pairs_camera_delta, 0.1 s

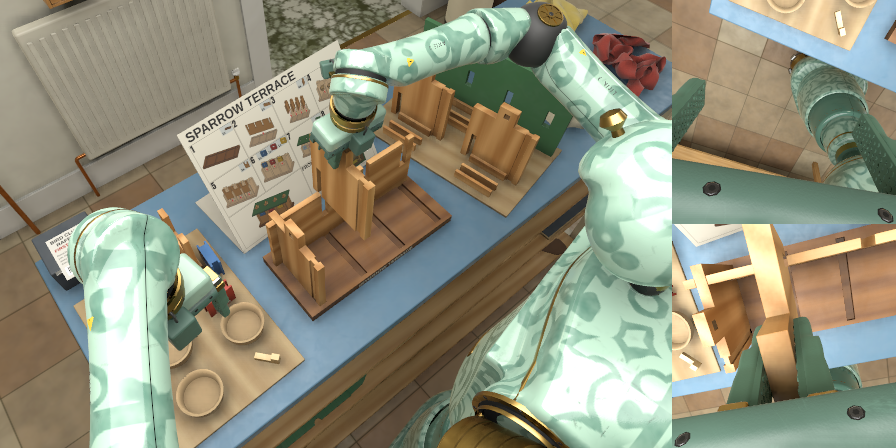R 7 -114 892, -13 40 91, 78 -52 34, 16. L -185 142 630, 0 55 83, 67 -62 41, 110. Base. Camera 1005, 0 -55 -83

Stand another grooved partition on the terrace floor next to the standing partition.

R: position x=+0 y=+2 z=+3 grip=-16 | L: position x=+0 y=+0 z=+0 | base forward=+0 left=+0 turn_left=+0.0
